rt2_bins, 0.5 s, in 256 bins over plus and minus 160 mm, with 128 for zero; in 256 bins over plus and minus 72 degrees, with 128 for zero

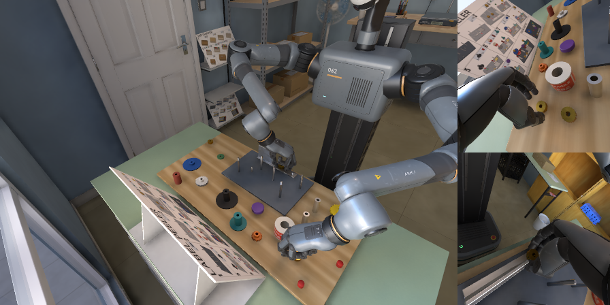R 451 -58 45, 0 -1 -100, -53 85 -1, 21, tips 16 29 123, 25 67 125, 6 67 125, -13 41 58. L 709 179 56, 0 -1 -100, -61 79 0, 38, tips 17 -20 124, 26 -74 125, 6 -75 125, -13 -40 67. Base. Camera 1032 287 662, -52 -57 -64, -70 71 -6

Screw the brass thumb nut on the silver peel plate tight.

0 129 129 128 128 129 205 169 128 123 128 128 132 128 128 133 128 128 127 133 128 128 128 128 128 128 154 128 128 128 128 128 128 128 128 128 128 128 128 128 128 128
